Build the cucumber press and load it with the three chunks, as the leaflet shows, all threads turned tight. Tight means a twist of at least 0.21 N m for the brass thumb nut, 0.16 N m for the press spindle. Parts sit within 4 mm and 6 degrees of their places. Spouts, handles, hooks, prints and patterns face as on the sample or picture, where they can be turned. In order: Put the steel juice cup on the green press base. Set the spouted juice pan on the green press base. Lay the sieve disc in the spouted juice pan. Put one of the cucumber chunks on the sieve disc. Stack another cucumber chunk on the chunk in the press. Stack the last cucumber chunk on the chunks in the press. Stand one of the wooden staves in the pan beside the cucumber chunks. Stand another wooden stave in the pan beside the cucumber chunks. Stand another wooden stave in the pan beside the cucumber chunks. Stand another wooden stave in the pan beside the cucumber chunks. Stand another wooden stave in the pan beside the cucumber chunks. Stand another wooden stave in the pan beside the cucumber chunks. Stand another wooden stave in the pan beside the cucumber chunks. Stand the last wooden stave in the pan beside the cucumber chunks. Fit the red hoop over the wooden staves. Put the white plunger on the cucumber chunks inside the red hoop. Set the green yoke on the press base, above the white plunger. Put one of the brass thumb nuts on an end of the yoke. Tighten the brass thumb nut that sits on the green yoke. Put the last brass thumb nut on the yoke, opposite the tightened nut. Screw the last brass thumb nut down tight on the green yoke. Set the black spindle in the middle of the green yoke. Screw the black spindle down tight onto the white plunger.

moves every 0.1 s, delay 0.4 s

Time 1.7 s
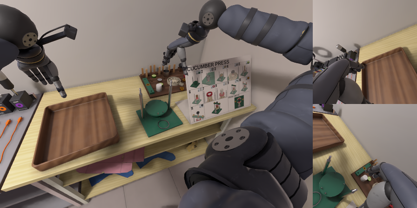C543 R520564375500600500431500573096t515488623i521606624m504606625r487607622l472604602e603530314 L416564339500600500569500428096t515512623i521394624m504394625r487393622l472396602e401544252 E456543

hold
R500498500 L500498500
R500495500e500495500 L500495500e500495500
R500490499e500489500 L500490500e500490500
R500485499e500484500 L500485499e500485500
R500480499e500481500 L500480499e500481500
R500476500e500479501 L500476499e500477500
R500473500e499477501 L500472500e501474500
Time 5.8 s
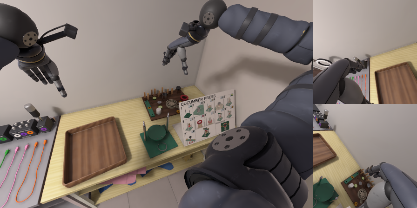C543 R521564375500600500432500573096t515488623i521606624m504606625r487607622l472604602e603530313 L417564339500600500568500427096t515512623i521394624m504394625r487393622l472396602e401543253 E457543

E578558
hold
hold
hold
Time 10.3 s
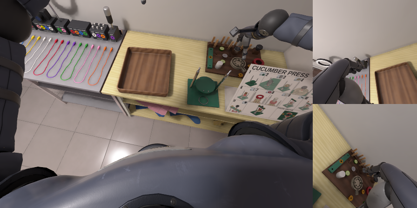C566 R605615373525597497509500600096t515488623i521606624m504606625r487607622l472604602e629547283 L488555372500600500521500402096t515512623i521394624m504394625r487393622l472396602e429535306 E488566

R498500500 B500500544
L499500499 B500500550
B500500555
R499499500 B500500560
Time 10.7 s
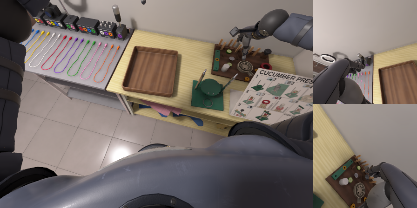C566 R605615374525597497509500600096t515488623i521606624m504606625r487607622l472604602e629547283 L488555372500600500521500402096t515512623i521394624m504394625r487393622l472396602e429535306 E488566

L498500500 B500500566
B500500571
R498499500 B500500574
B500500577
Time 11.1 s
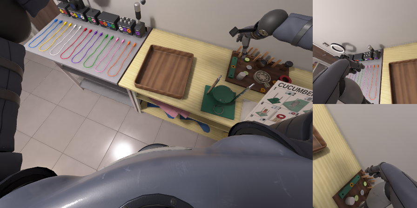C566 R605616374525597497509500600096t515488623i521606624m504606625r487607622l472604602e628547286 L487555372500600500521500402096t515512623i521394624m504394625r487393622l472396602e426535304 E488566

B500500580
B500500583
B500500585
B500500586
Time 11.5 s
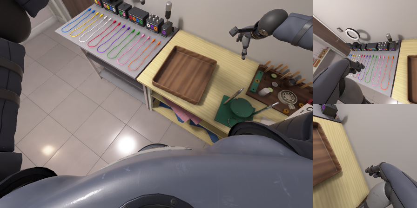C566 R605615374525597497509501600096t515488623i521606624m504606625r487607622l472604602e629547283 L487555372500600500521500402096t515512623i521394624m504394625r487393622l472396602e428535306 E488566

B500500586
L499499499 B500500587
B500500587
B500500585
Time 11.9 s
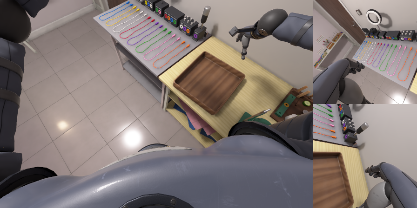C566 R604615374525597497509501600096t515488623i521606624m504606625r487607622l472604602e627547287 L487555372500600500521500402096t515512623i521394624m504394625r487393622l472396602e426535303 E488566

B500500583
L500500499 B500500581
B500500579
B500500575
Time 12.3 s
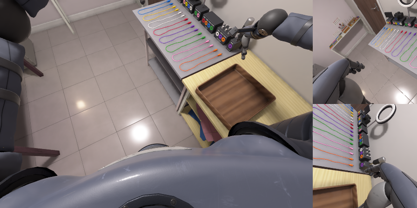C566 R604615374525597497509501600096t515488623i521606624m504606625r487607622l472604602e627547287 L487555372500600500521500402096t515512623i521394624m504394625r487393622l472396602e426535303 E488566

B500500571
B500500567
B500500562
R501500499 B500500556
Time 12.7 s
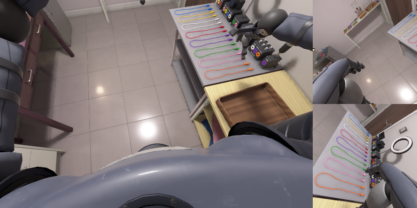C566 R604615374526597497509501600096t515488623i521606624m504606625r487607622l472604602e628547286 L487555372500600500521500402096t515512623i521394624m504394625r487393622l472396602e426535304 E488566

B500500551
B500500545
L502500500 B500500539
B500500532
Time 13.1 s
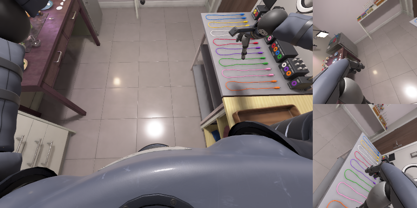C566 R604615374526597497509501600096t515488623i521606624m504606625r487607622l472604602e628547285 L487555372500600500521500402096t515512623i521394624m504394625r487393622l472396602e427535304 E488566

R501500499 B500500526
L501499499 B500500519
B500500511
R502500499 B499500504
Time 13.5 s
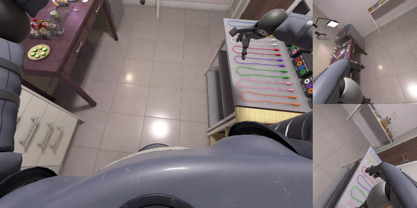C566 R605615374526597497509501600096t515488623i521606624m504606625r487607622l472604602e630547283 L487556372500600500521500402096t515512623i521394624m504394625r487393622l472396602e429535306 E488566

B495500501
B486500500
L501499498 B476500500
R500497496501500500500 B465500499
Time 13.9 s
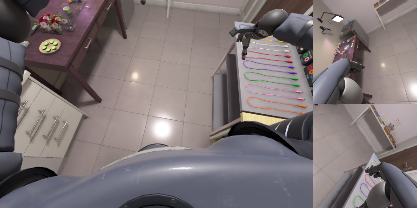C566 R605615373526597497509501600096t515488623i521606624m504606625r487607622l472604602e630547282 L488555372500600500521500402096t515512623i521394624m504394625r487393622l472396602e429535306 E488566

B456500499
B448500500
B442500500
B437500500
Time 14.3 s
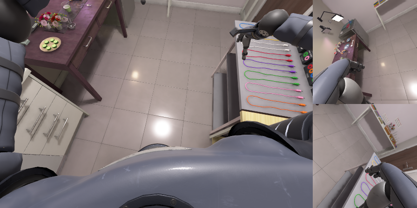C566 R605616373526597497509501600096t515488623i521606624m504606625r487607622l472604602e630547279 L488556372500600499521499402096t515512623i521394624m504394625r487393622l472396602e430535302 E488566

B433500500
B431500500
B430500500
B431500500
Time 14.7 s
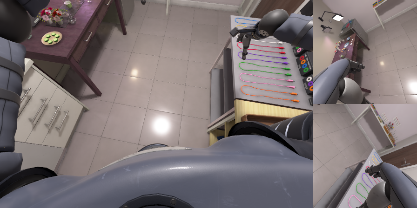C566 R605615373526597498509500600096t515488623i521606624m504606625r487607622l472604602e631547279 L488555372500600500521500402096t515512623i521394624m504394625r487393622l472396602e430535303 E488566

B434500500
B439500500
B444500500
B450500500
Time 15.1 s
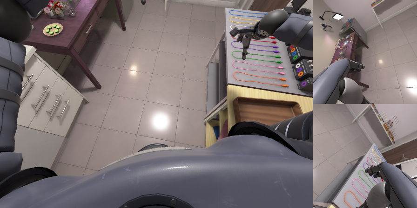C566 R605615373526597498509500600096t515488623i521606624m504606625r487607622l472604602e630547282 L488555372500600500521500402096t515512623i521394624m504394625r487393622l472396602e429535306 E488566

B458500500
B468500500
B478500500
B488500500
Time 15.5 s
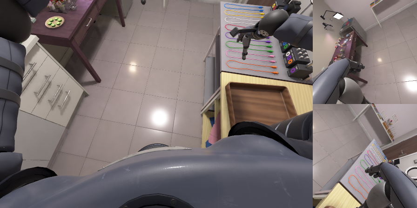C566 R605615374525597498509500600096t515488623i521606624m504606625r487607622l472604602e630547283 L488555372500600500521500402096t515512623i521394624m504394625r487393622l472396602e429535307 E488566

B497500498
B501500492
B501500482
B500500472
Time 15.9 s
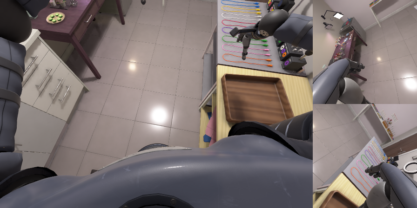C566 R605615374525597498509500600096t515488623i521606624m504606625r487607622l472604602e630547284 L488555372500600500521500402096t515512623i521394624m504394625r487393622l472396602e429535308 E488566

R503499497 L503498497 B500500463
L504498497 B500500455
B500500447
R500501500 B500500439
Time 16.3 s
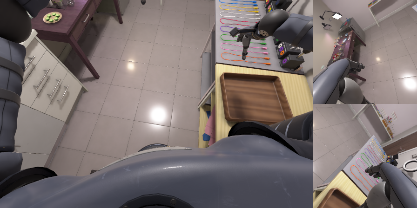C566 R605615373526597498509500600096t515488623i521606624m504606625r487607622l472604602e630547281 L488556372500600500521500402096t515512623i521394624m504394625r487393622l472396602e430535305 E488566

L500501501 B500500433
R501500499 B500500428
B500500424
B500500420
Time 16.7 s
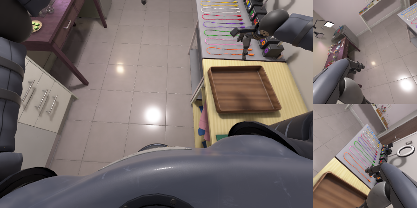C566 R605615373526597498509500600096t515488623i521606624m504606625r487607622l472604602e630547282 L488555372500600500521500402096t515512623i521394624m504394625r487393622l472396602e429535306 E488566

L501499499 B500500418
R500499499 B500500416
B500500416
B500500417
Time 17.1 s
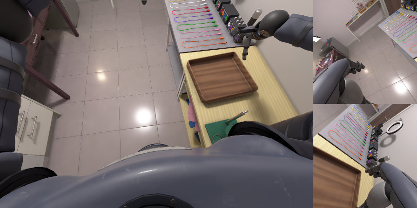C566 R606616373526597498509500600096t515488623i521606624m504606625r487607622l472604602e632547278 L488556372500600500521500402096t515512623i521394624m504394625r487393622l472396602e432535308 E488566

B500500420
B500500422
B500500426
B500500432
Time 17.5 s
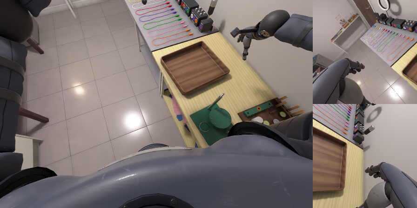C566 R606615373526597498509500600096t515488623i521606624m504606625r487607622l472604602e632547277 L488555372500600500521500402096t515512623i521394624m504394625r487393622l472396602e432535308 E488566

B500500439
R498500500 L498500499 B500500446
B500500453
L498500500 B500500461
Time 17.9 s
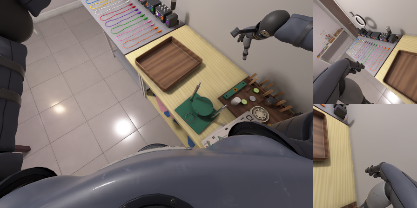C566 R606615373525597498509500600096t515488623i521606624m504606625r487607622l472604602e631547278 L488555372500600500521500402096t515512623i521394624m504394625r487393622l472396602e432535308 E488566

R499499501 L498500500 B500500470
L498500500 B500500480
R498499501 B500500489
R497499500 L497500500
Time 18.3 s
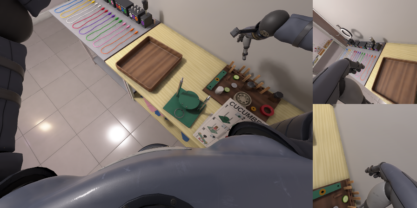C566 R605616373525597498509500600096t515488623i521606624m504606625r487607622l472604602e631547280 L488555372500600500521500402096t515512623i521394624m504394625r487393622l472396602e430535307 E488566

hold
hold
hold
hold
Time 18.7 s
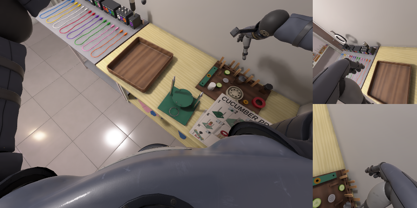C566 R605615373525597498509500600096t515488623i521606624m504606625r487607622l472604602e630547282 L488555372500600500521500402096t515512623i521394624m504394625r487393622l472396602e429535306 E488566

hold
Rr500499500
Ri501500500m501500500r500480501l501492504
Ri502500500m502500500r501448487l503463506
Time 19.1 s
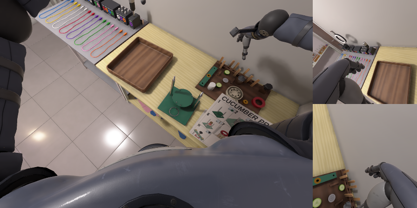C566 R605615373526597498509500600096t515488623i521606624m504606625r487607622l472604602e630547282 L488555372500600500521500402096t515512623i521394624m504394625r487393622l472396602e429535306 E488566

Ri502500500r502438457l507439486
Rr502460447l506448460
Rl504475456
Rr501499488l500497471
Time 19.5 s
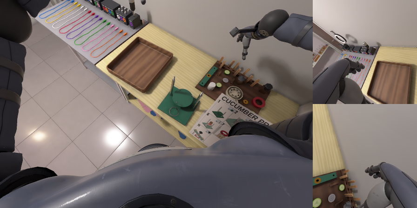C566 R605615373526597498509500600096t515488623i522605624m505606625r487593623l472598605e630547282 L488555372500600500521500402096t515512623i521394624m504394625r487393622l472396602e429535306 E488566

Rr500500498l500500492
Rt500504501i500493501m500496500r500500497l500501496 L498500499
R501497500500499500500t500512501i500485501m500488500 L491500496500499500500
R502495499500497500500i501486501m500488500 L481500492500497500500
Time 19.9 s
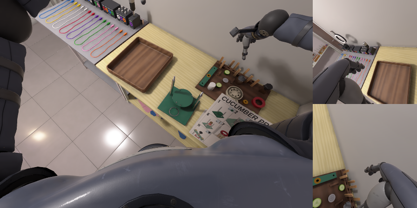C566 R605615373526597498509500600096t515488623i523606624m506606625r490540569l479538566e630547282 L488555372500600500521500402096t515512623i521394624m504394625r487393622l472396602e429535306 E488566

R505499499500494500500t500513500i501489500m500488500 L469500487500496500500e467494490
R508506498500490500500t500512500i500490500m500488500 L460500482500495500500e459493486
R512514497500486500500t500506500i500496500m500489500 L455500480500494500500e459500485
R514520497500484500500t500506500i500496500m501495500 L456501480500494500500e463505485
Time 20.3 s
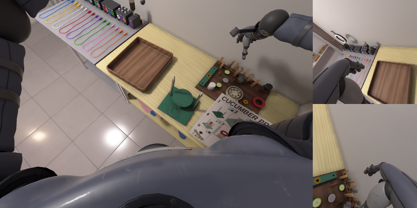C566 R605615373526597498508500600091t515493624i523597626m506601625r490540567l478539560e630547282 L486555371500600500521500402096t515512623i521394624m504394625r487393622l472396602e427535306 E488566

R517525497500483500500t500504500 L457501482499494500500e464505483
R517526498500482500500t501517499i499492499m500494499r500500498l501500498 L458501482499494500500e467503482
R518526497500481500500t500504500i500498500m500497500r500500499l501500500 L457501482499494500500
R517526497501482500500t500497500i500502500m499500500 L457501482500494500500e468499477
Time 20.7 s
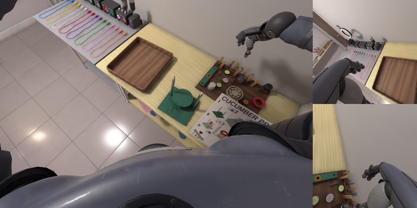C566 R610618373526597502491500600061t515508624i524584626m506584625r490540566l478539560e632548277 L469556364500600501529501404096t515512623i521394624m504394625r487393622l472396602e409535300 E488566

R517525497501484500500m500503500r500500501 L460500483500495500500e470492475
R516525498501485499500m500502500 L464500484500496500500e474493476
R517526498501487499500 L470500487500496500500e480500481
R519529498501488498500 L478501490499497501500
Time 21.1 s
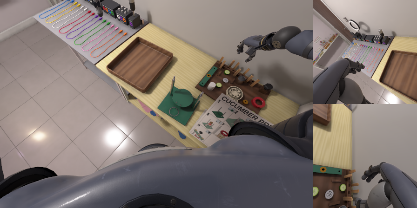C566 R615628372524597507468501595046t516519624i523578625m506580625r490540565l479540558e632548276 L453556357500600500537500407096t515512623i521394624m504394625r487393622l472396602e397537293 E488566

R520530498502489498500 L483500493499498501500
R521534497502490498500 L489500496500498500500
R523537497502490498500e492530507
R522539498502491497500e490539507
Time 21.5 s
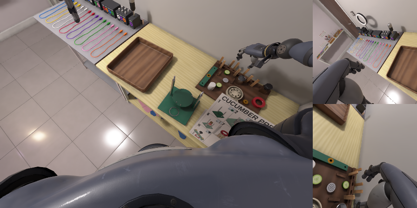C566 R624640371523596514447500585056t515511624i524582625m506583625r490540566l479539559e631551280 L436556350500600501544501410096t515512623i521394624m504394625r487393622l472396602e385535282 E488566

R521540497502492497500e487541506
R516534497502494498500e486537505
R510523498502496499500
R504514498
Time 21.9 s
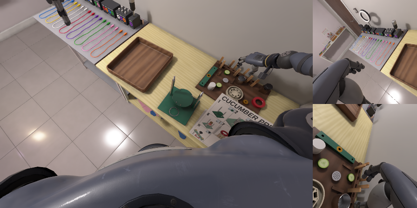C566 R633655371523595520435500576056t515511624i524582625m506583625r490540566l479539559e628563283 L432556348500600501545500411096t515512623i521394624m504394625r487393622l472396602e383536280 E488566

R501505499
hold
hold
hold
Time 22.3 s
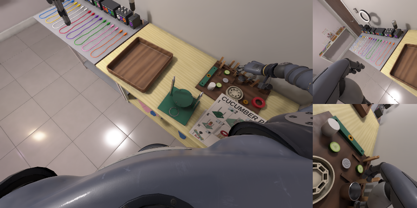C566 R639667370524594524430499571056t515511624i524582625m506583625r490540566l479539559e623574284 L432557348500600500545500411096t515512623i521394624m504394625r487393622l472396602e383536280 E488566

R500504499
R500508499
R500512499
R500512500
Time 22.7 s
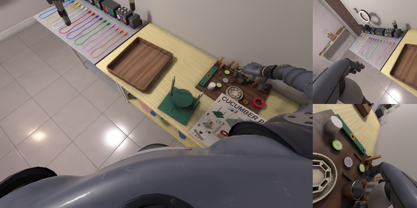C566 R639668370524594524430499571056t515511624i524582625m506583625r490540566l479539559e622576285 L432557348500600500545500411096t515512623i521394624m504394625r487393622l472396602e383536280 E488566

R500512500e491514502
R500510499e493513501
R500506499e496507501
Re499502501
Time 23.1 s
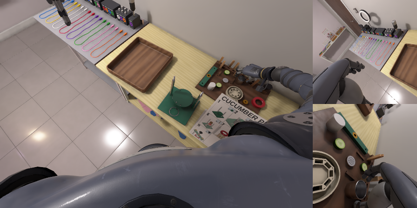C566 R639673369524594524430499571056t515511624i524582625m506583625r490540566l479539559e620580286 L432557348500600500545500411096t515512623i521394624m504394625r487393622l472396602e383536280 E488566

hold
Rt500505500i500496500m500496500
Rt500506500i500495500m500495500
Ri500495500m500495500
